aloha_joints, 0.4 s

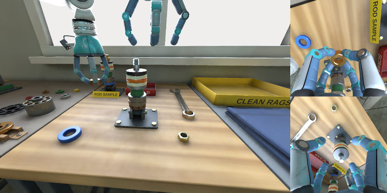R joints 112 33 -80 88 112 -88 -10, 428 -14 231, 0 0 -100, 2 100 0, 72, tips 0 -42 123, 43 0 123, 0 43 123, -43 0 123. L joints 95 48 -86 89 -79 81 87, 508 172 119, -1 0 -100, 88 48 -1, 25, tips 0 17 122, 18 0 122, 0 -21 123, -20 0 123. Torso joints 385. Base. Camera 170 1 211, 91 1 -41, 1 -100 0
[1.652, 0.842, -1.493, 1.548, -1.379, 1.420, 1.512, 0.20, 0.000, 0.017, 0.122, 0.018, 0.000, 0.122, 0.000, -0.021, 0.123, -0.020, 0.000, 0.123, 1.948, 0.568, -1.398, 1.539, 1.955, -1.534, -0.183, 0.57, 0.000, -0.042, 0.123, 0.043, 0.000, 0.123, 0.000, 0.043, 0.123, -0.043, 0.000, 0.123, 0.385, 0.000, 0.000, 0.000]

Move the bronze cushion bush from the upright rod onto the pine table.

[1.522, 0.778, -1.552, 1.519, -1.496, 1.289, 1.525, 0.08, 0.000, -0.007, 0.107, -0.015, 0.000, 0.098, -0.001, 0.014, 0.098, 0.015, 0.000, 0.097, 1.903, 0.388, -1.422, 1.300, 1.891, -1.515, -0.261, 0.57, 0.000, -0.042, 0.123, 0.043, 0.000, 0.123, 0.000, 0.043, 0.123, -0.043, 0.000, 0.123, 0.385, 0.000, 0.000, 0.000]
